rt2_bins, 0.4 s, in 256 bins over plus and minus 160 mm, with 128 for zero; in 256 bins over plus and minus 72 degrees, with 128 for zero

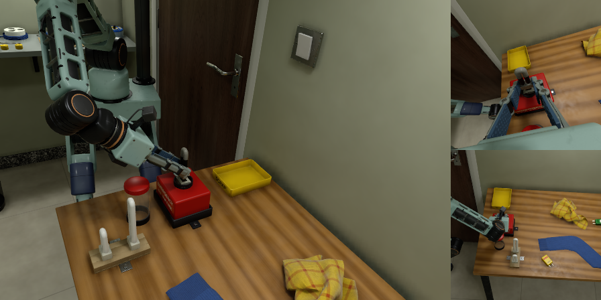R 534 113 138, -14 76 -64, 98 18 0, 31. Camera 1152 -63 597, -77 37 -53, 37 92 11

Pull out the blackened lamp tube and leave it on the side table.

0 149 134 144 106 120 131 255
